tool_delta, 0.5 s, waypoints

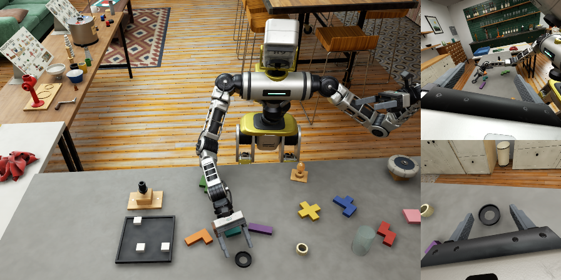R 65 1043 664, 33 57 -75, -91 0 -41, 80. L 541 683 1008, -98 7 -17, -13 43 89, 110. Base. Camera 1088, -2 64 77, 100 3 0

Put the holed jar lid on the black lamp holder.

R497499501 L500500500 B499500500
